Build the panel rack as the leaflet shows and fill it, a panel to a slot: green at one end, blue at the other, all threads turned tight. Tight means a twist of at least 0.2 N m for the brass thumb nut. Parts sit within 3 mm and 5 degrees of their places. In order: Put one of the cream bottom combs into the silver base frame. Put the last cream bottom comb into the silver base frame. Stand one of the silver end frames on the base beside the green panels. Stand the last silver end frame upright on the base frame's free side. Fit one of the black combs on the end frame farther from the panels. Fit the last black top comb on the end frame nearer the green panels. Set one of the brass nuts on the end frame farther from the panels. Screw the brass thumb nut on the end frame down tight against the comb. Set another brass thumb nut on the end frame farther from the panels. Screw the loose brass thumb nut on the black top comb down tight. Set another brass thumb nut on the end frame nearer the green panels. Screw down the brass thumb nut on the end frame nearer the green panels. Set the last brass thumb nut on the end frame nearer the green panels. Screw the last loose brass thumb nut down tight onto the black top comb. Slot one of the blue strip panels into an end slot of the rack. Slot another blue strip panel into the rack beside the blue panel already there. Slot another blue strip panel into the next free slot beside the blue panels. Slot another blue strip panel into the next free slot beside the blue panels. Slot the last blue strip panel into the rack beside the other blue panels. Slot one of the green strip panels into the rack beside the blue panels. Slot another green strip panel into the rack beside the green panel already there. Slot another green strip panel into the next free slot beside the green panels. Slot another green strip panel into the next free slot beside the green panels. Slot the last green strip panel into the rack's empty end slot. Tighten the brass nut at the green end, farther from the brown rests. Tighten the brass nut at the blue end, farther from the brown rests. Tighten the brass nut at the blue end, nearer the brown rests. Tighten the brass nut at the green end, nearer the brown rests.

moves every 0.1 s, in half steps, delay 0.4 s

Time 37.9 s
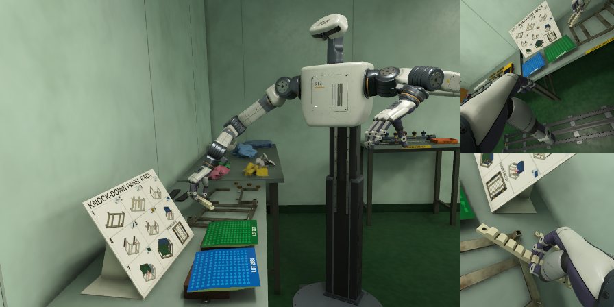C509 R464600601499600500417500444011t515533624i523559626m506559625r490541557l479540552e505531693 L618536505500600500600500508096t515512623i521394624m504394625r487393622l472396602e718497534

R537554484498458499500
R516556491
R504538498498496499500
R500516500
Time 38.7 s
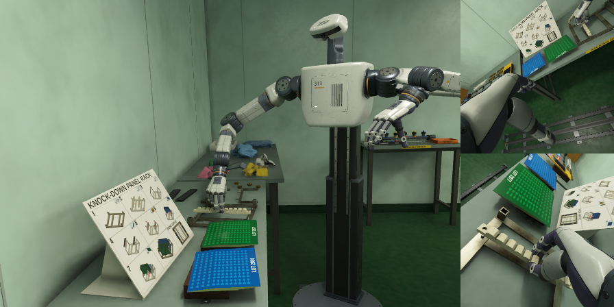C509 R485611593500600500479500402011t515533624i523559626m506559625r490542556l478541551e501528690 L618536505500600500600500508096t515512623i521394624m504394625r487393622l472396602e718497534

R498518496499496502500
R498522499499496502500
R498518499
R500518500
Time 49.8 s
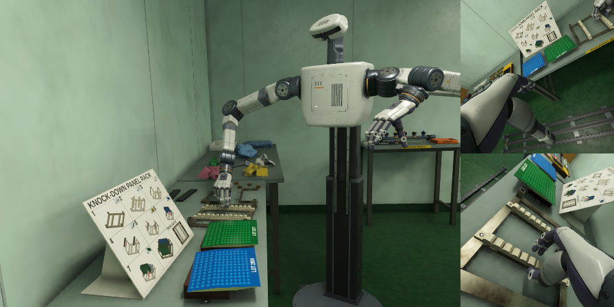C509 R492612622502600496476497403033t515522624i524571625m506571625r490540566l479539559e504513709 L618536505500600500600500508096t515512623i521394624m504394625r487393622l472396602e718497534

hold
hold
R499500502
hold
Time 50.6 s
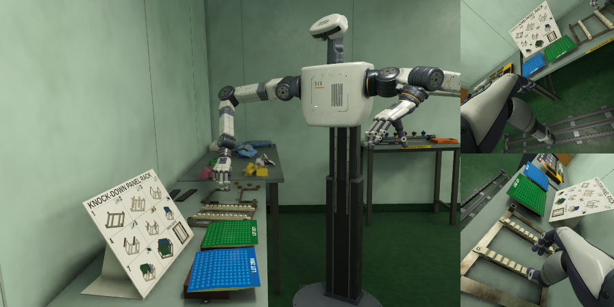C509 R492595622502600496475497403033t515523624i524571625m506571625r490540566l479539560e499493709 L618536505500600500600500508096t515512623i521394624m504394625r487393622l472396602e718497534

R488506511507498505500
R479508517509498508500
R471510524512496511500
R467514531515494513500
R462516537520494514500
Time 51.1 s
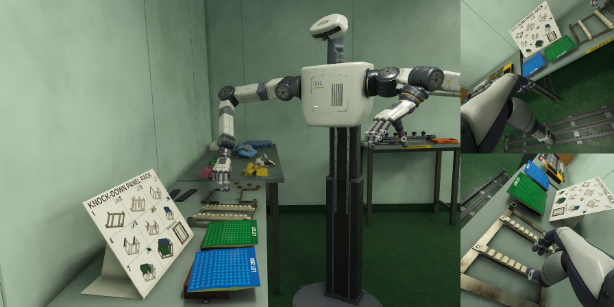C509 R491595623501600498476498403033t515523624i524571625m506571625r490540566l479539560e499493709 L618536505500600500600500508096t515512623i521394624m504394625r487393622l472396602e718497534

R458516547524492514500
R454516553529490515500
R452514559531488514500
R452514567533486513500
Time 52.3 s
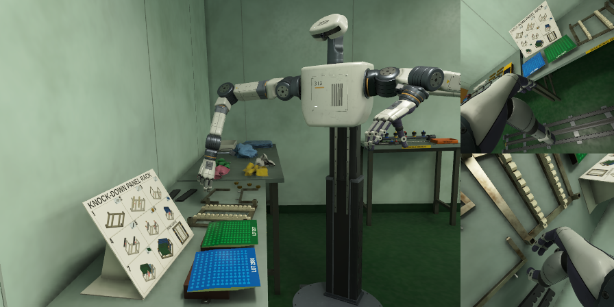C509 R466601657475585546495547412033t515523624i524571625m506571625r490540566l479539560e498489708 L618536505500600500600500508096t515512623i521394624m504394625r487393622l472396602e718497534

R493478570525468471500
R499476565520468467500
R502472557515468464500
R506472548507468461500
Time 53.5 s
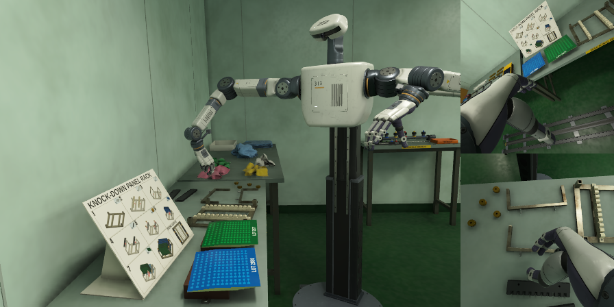C509 R464587693483582555575547453033t515523624i524571625m506571625r490540566l479539560e498482708 L618536505500600500600500508096t515512623i521394624m504394625r487393622l472396602e718497534

R503472492467480480500
R502474489467482485500
R501476491470484487500
R501478491473486489500
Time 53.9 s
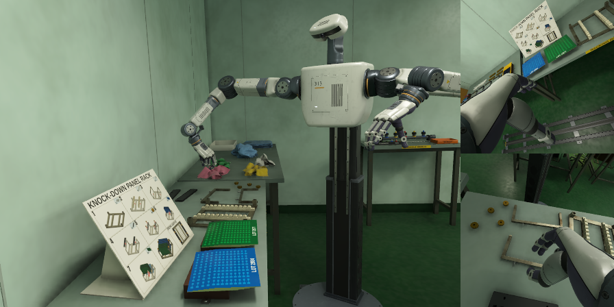C509 R466582693493593535589521461033t515523624i524571625m506571625r490540566l479539560e499480709 L618536505500600500600500508096t515512623i521394624m504394625r487393622l472396602e718497534

R500482490476490493500
R498484492479492495500
R499488494483494496500
R501492496489496498500
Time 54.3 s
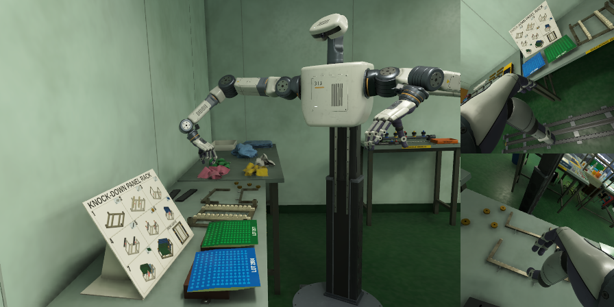C509 R467577690501599514595504470033t515523624i524571625m506571625r490540566l479539560e500479710 L618536505500600500600500508096t515512623i521394624m504394625r487393622l472396602e718497534

R501496498
R500498500498498499500
hold
hold
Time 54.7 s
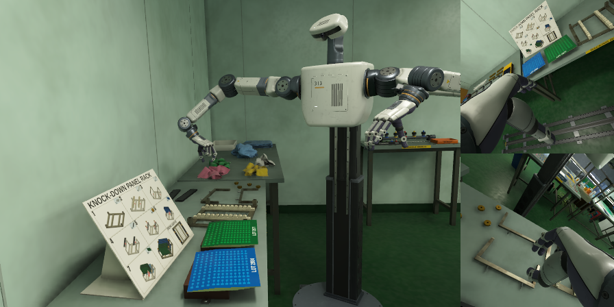C509 R467574688504600500597496475033t515523624i524571625m506571625r490540566l479539560e500478710 L618536505500600500600500508096t515512623i521394624m504394625r487393622l472396602e718497534

R501530498
R501566498t500503500i500499500m500498500
R501602498t500499500i500501500m501500500
R497618501t501505499i500497499m500497499r500500499l500500499
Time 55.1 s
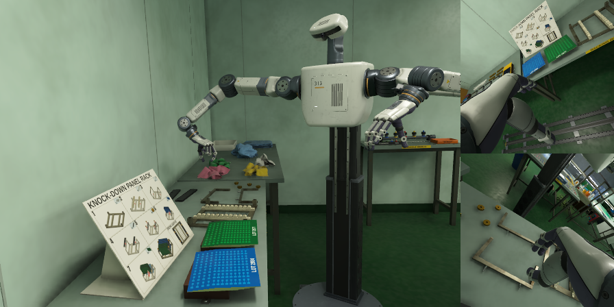C509 R467573688504600499597495476033t515523624i524571625m506571625r490540566l479539560e500478710 L618536505500600500600500508096t515512623i521394624m504394625r487393622l472396602e718497534

R500620500502502501500t500499500i500500501m500501500r499500500l501500500
R500612500t500499501i500500501
R500592500r500500501l500500501
R501572498
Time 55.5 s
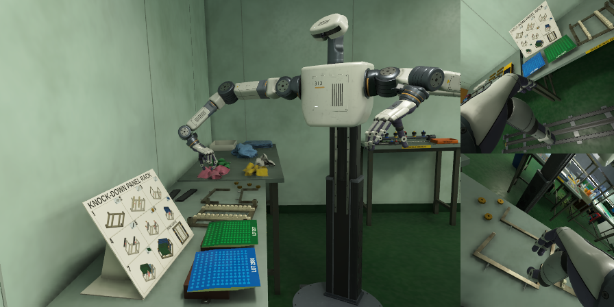C509 R467588687505600499597495476032t515523624i524571625m506570625r490540566l479539560e498487709 L618536505500600500600500508096t515512623i521394624m504394625r487393622l472396602e718497534

R500540500
R500514500
hold
hold
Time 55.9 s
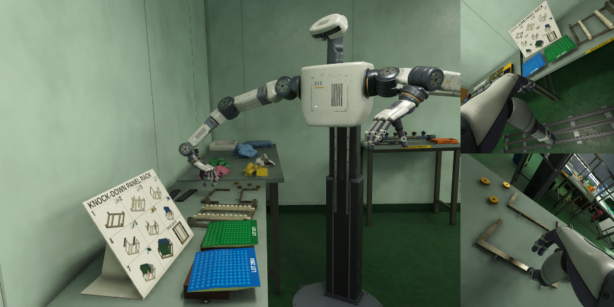C509 R467609688505600499597495475033t515523625i524571626m506571625r490540566l479539560e498508703 L618536505500600500600500508096t515512623i521394624m504394625r487393622l472396602e718497534

hold
R496518499
R493538500
R494546498
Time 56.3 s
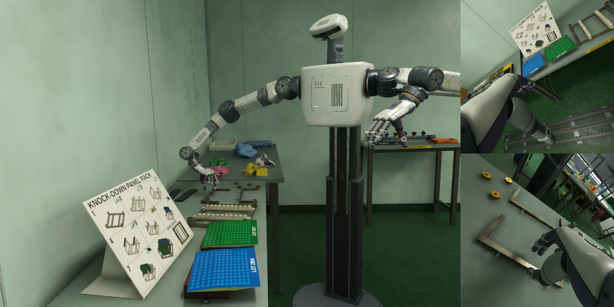C509 R467612688504600499597496475033t515523625i524571626m506571625r490540566l478539560e499513701 L618536505500600500600500508096t515512623i521394624m504394625r487393622l472396602e718497534

R497538501
R500524500
hold
hold
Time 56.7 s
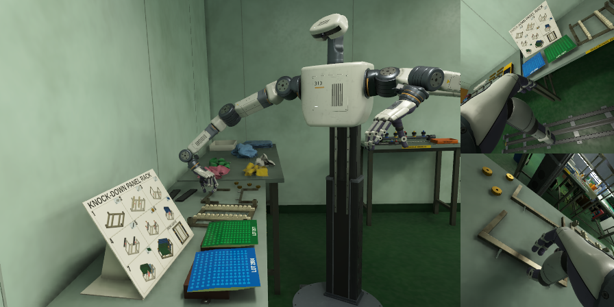C509 R466617688504600499597496475033t515523625i524570626m506571625r490540566l478539560e499517698 L618536505500600500600500508096t515512623i521394624m504394625r487393622l472396602e718497534

hold
hold
Rt500506500i500493500m500496501
hold
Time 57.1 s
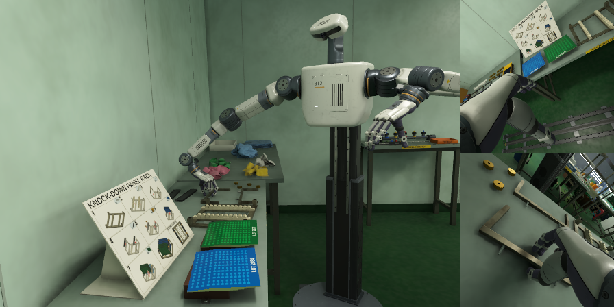C509 R466620688504600499597496475033t515523625i524570626m506571625r490540566l478539560e500522694 L618536505499600500600500508096t515512623i521394624m504394625r487393622l472396602e718497534

Rt500506500i500493500m500495500
Rt500507499i500493499m500494499
Rt500507499i500493499m500494499
Ri500494500m500495500
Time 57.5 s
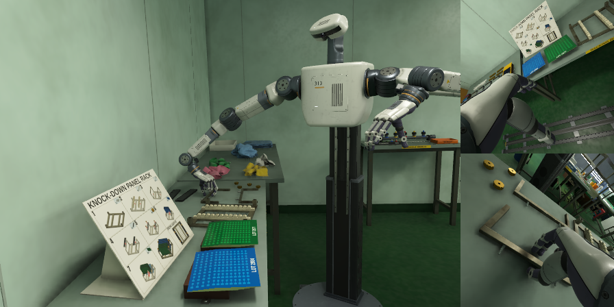C509 R466620688504600500597496475029t515524625i524567626m506569626r490540566l478539560e500522694 L618536505500600500600500508096t515512623i521394624m504394625r487393622l472396602e718497534

Rt500505500i499500500m500496500
Rt500505500i500501500m500495500
Rt500505500m500495500
Rt500506500m500495500
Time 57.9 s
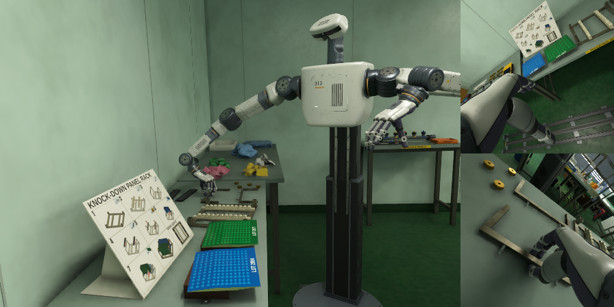C509 R466620688504600500597496475016t515529624i524559625m506562625r490540566l478539560e500522694 L618536505500600500600500508096t515512623i521394624m504394625r487393622l472396602e718497534

Rt500507500m501500500
Rt501508497i499496499m500497498r500500499l500500499
Rt501515494i499493497m499493496r500500497l501500497
Rt502519492i498490497m499489495
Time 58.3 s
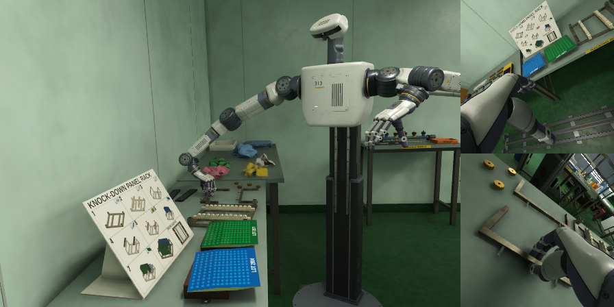C509 R466620688504600500597496475011t515532625i524559626m506557626r490540566l478539560e500522694 L618536505500600500600500508096t515512623i521394624m504394625r487393622l472396602e718497534

R500488500i499492497m499490495r500500497l501501497
R501462498r500500497l501500497
R500434500r500500497l500500498
R502416501i498492497r500500497l500500498
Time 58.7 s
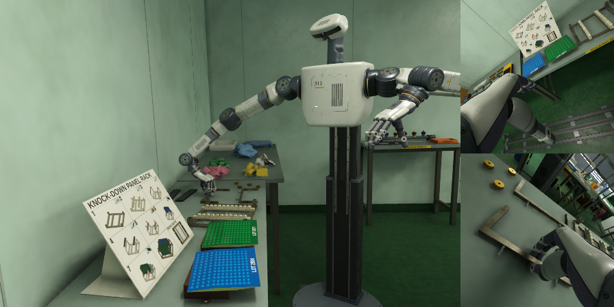C509 R466620688504600500597496475007t515534624i524557625m506557625r490540565l479539558e500522694 L618536505500600500600500508096t515512623i521394624m504394625r487393622l472396602e718497534

R501406498
R502402494499496502500t501517494r500501497l500501498
R505400475502488511500
R512404450505474525500
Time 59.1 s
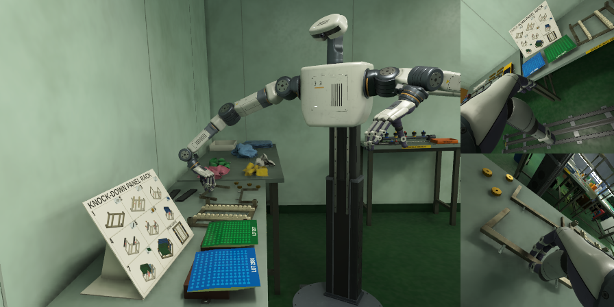C509 R466612688504600500597496475007t515535624i524557625m506557625r490540561l479539555e499516699 L618536505500600500600500508096t515512623i521394624m504394625r487393622l472396602e718497534

R518420420504460537500r500501498l500501498
R526448394501452544500
R529472379498448549500
R527488375492448550500r499501499
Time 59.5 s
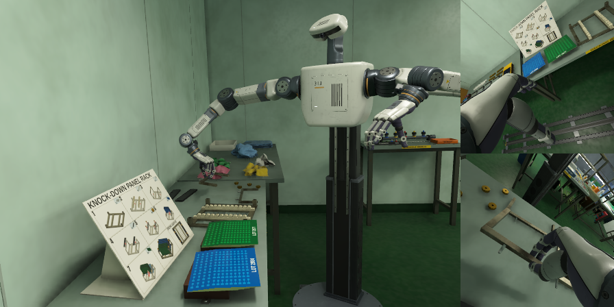C509 R466593685498600501598502480007t515535624i523557625m506557625r490541558l479540553e498496707 L618536505500600500600500508096t515512623i521394624m504394625r487393622l472396602e718497534

R523496378487448547500
R525500379483448546500
R523500380480450547500
R523498380477450545500
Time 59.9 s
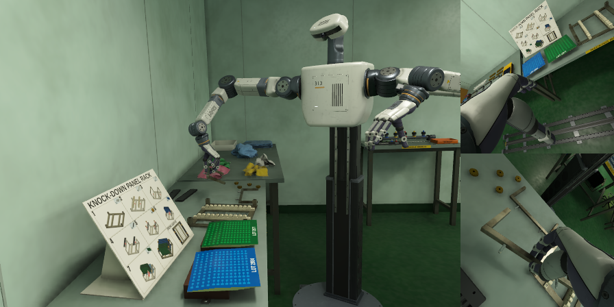C509 R469583664467594496593534513007t515535624i523557625m506557625r490541556l478541551e499480709 L618536505500600500600500508096t515512623i521394624m504394625r487393622l472396602e718497534

R521498381473448542500
R517500379469448542500
R516502380465448537500e496558481
R515504382462448535500
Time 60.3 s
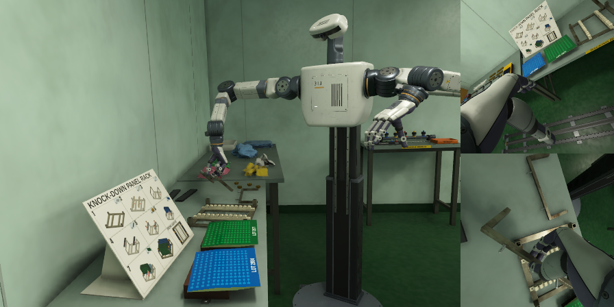C509 R473583638444577470568564536007t515535624i523558625m506557625r490542556l478541551e498486708 L618536505500600500600500508096t515512623i521394624m504394625r487393622l472396602e718497534

R514502384460448531500
R515506382458448527500
R511510384457450524500
R508520389456452518500
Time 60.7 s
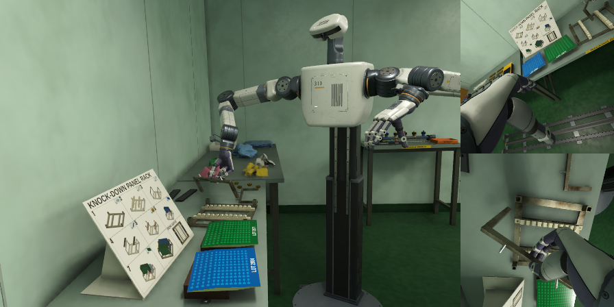C509 R477582612444551435534586538007t515535624i523558625m506557625r490542556l478541551e497499705 L618536505500600500600500508096t515512623i521394624m504394625r487393622l472396602e718497534

R506532412464462514500t500516494r500501500
R503546449480478508500
R501544481492490504500
R498526499
